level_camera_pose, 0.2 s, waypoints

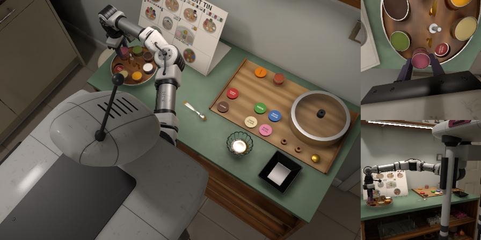R -368 1247 975, 1 100 0, -34 0 -94, 43. Base. Camera 1312, -8 89 44, 100 9 0
R408812494501600500466500406043 B500500500

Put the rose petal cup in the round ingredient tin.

R408812494501600500466500406031
